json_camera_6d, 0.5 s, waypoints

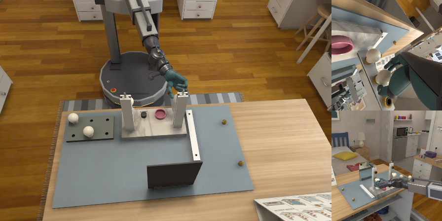R 56 -54 1018, 7 79 -61, 84 28 46, 51, tips 15 15 122, 23 81 123, 6 81 123, -9 32 78, -18 32 70. Base. Camera 973, 5 -56 -83
{"arm": {"position": [0.056, -0.054, 1.018], "rotation": [-0.535, 0.547, 0.644, 0.842, 0.281, 0.460], "gripper": 0.051, "thumb": [0.015, 0.015, 0.122], "index": [0.023, 0.081, 0.123], "middle": [0.006, 0.081, 0.123], "ring": [-0.009, 0.032, 0.078], "little": [-0.018, 0.032, 0.070]}, "base": [0.000, 0.000, 0.000]}

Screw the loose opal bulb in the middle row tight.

{"arm": {"position": [0.056, -0.055, 1.019], "rotation": [-0.532, 0.553, 0.641, 0.844, 0.282, 0.456], "gripper": 0.045, "thumb": [0.015, 0.014, 0.122], "index": [0.023, 0.079, 0.123], "middle": [0.006, 0.071, 0.123], "ring": [-0.009, 0.031, 0.078], "little": [-0.017, 0.032, 0.070]}, "base": [0.000, 0.000, 0.000]}
